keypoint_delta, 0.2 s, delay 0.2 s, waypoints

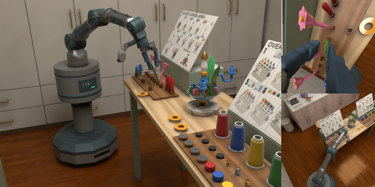R 42 448 1564, 30 95 9, -90 32 -29, 24. Base. Camera 1330, -2 36 93, 100 5 0

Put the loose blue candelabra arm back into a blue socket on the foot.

R480464494500500501500500501 B500500500
